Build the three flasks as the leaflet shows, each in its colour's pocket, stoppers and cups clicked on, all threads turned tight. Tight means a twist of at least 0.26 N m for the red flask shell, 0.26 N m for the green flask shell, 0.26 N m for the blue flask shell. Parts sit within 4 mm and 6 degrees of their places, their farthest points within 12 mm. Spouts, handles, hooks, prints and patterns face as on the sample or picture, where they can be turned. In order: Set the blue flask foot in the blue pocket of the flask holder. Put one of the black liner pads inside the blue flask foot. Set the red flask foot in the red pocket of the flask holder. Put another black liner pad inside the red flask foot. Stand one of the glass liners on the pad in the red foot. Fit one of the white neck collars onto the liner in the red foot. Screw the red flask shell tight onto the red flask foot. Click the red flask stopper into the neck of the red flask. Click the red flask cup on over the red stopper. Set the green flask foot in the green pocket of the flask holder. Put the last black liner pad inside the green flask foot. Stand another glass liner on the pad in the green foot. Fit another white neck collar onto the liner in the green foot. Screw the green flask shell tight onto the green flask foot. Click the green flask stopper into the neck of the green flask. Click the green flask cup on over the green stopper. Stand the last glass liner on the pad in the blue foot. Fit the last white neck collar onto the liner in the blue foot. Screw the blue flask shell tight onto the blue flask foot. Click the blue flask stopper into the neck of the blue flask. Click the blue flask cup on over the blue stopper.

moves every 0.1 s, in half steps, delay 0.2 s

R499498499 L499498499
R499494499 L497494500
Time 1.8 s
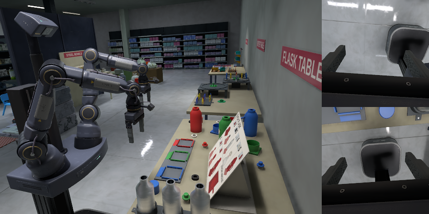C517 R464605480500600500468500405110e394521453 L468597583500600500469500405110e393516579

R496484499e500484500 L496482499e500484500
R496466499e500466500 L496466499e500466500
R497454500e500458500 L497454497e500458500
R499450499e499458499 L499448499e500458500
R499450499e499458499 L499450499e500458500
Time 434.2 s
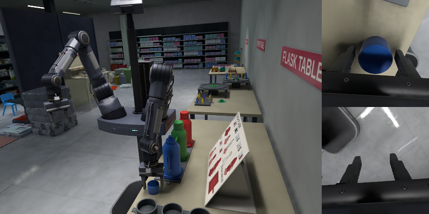C517 R362595510500600500420500441053e383490569 L480666462500600500401500515074e497533479

hold
L501498501500500500474
hold
hold
hold
hold
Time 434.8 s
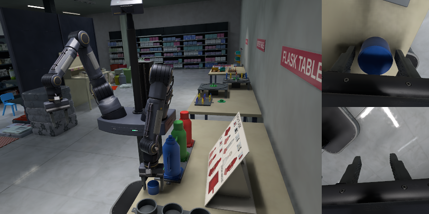C517 R362595510500600500420500441053e383490569 L479666462500600500401500515062e497533479

hold
hold
L500498503500500500490
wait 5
L501492501
L501480501e513486507
L504452507e521464521
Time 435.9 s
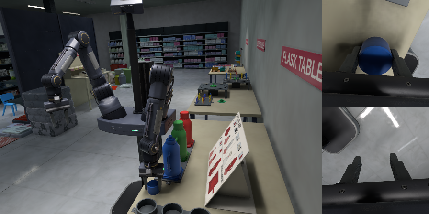C517 R362595510500600500420500441053e383490569 L479666462500600501401500515055e497533479

L509426511e529442536
L512408517e536428549
L514400522e543424559
L517396525e545426569
L520400525e543434573
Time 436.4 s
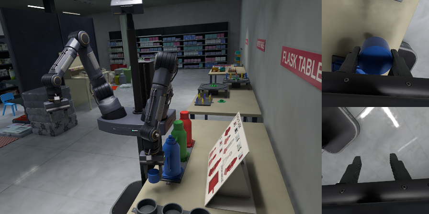C517 R362595510500600500420500441053e383490569 L482646465500600500401500515055e505517490

L523402531e542438580
L526406536e539444586
L533410543e539448594
L539416552
L545424557
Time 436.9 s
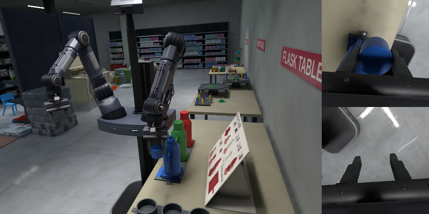C517 R362595510500600500420500441053e383490569 L489620474500600500401500515055e517500514

L546434562
L547458563
L545478560
L532494542
L517500522
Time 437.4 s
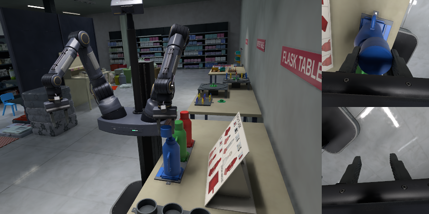C517 R362595510500600500420500441053e383490569 L501605490500600500401500515055e523492541

L507502510
hold
hold
hold
L501512501
L501528501
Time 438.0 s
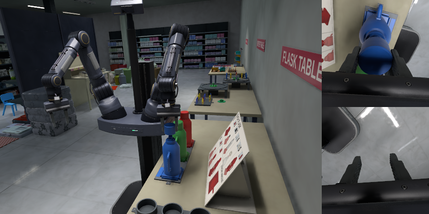C517 R362595510500600500420500441053e383490569 L503606493500600501401500515055e523491544

L500532503
L500530503
L500524503
L500520503
L500516503
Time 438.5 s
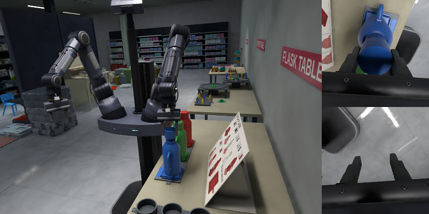C517 R362595510500600500420500441053e383490569 L503613493500600501401500515055e523493536

L500516503
L500518503
L500518503
L500516503
L500516506
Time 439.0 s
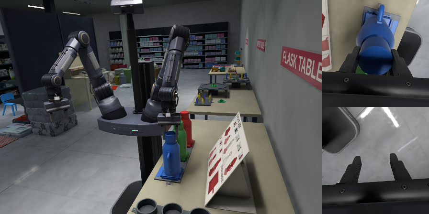C517 R362595510500600500420500441053e383490569 L503618492500600500401500515055e523494530

L501520504
L501524504
L501524504
hold
hold
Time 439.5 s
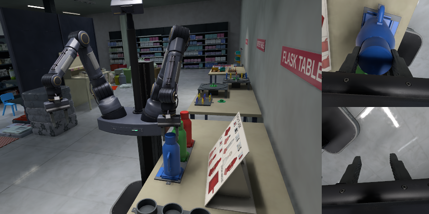C517 R362596510500600500420500441053e383490569 L503619492501600500401500515055e522494529

hold
L500516506
L500508506
L500502506
L500496506
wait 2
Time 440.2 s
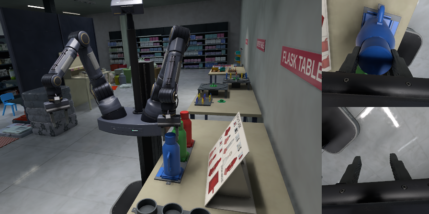C517 R362596510500600500420500441053e383490569 L503618492500600500401500515055e522494531

L500496503
hold
L500498503500500500500
hold
hold
hold
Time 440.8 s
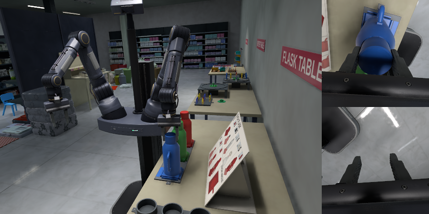C517 R362595510500600500420500441053e383490569 L504618493500600500401500515055e522494531

hold
hold
hold
hold
L500498503500500500513
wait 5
R500500503500500500540 L500492500500500500540
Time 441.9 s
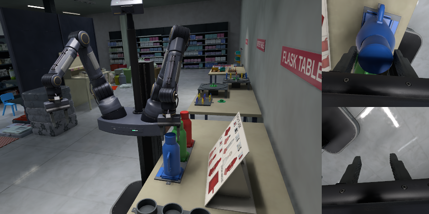C517 R362595510500600500420500441053e383490569 L504618493500600500401500515068e523494531

R500500503500500500540 L499478501501500499540
R500498503500500500540 L500450503501500499528
R500498503500500500540 L501424501
R500498503500500500540 L500416503
R501500501500500500530 L499420501
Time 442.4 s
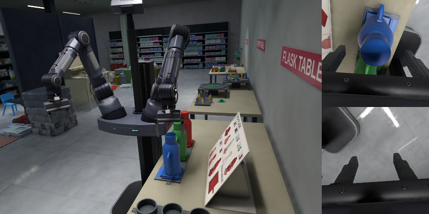C517 R362595510500600500420500441080e383490569 L504608493501600500401501515110e523492541

R500500500 L500442500
L501470501
L500488503
L500498503
hold
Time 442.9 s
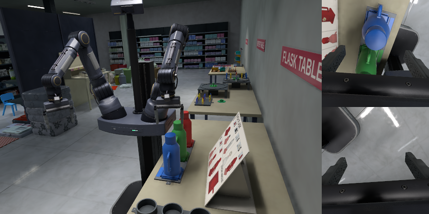C517 R362595510500600500420500441110e383490569 L503595493501600500401501515110e524491552

hold
hold
hold
hold
hold
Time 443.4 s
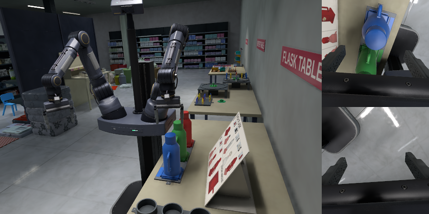C517 R362595510500600500420500441110e383490569 L503595493501600501401501515110e524491552

hold
hold
hold
hold
hold
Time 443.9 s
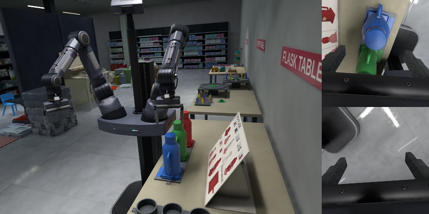C517 R362596510500600500420500441110e383490569 L503595493501600501401501515110e524491552

done
